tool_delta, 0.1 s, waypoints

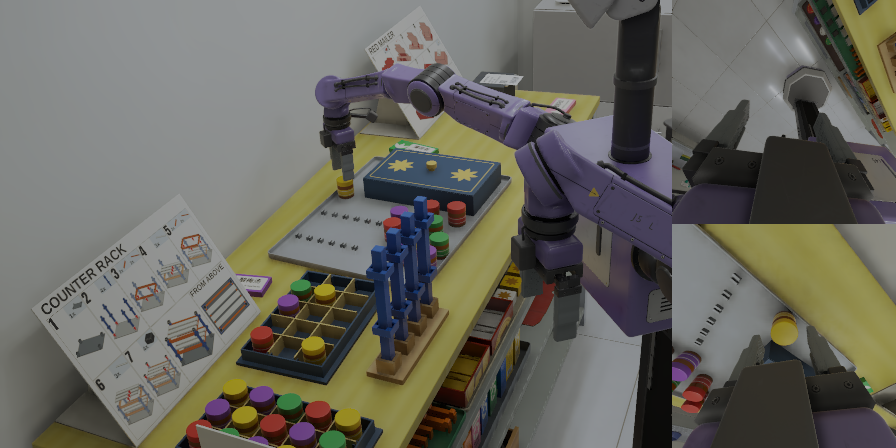R -83 955 1959, 0 100 0, -37 0 93, 63. L 211 688 934, 0 100 0, -21 0 98, 94. Base. Camera 1035, -5 49 87, 99 11 0

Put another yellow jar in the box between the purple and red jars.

R500500528 L500500500500500499500 B500500500
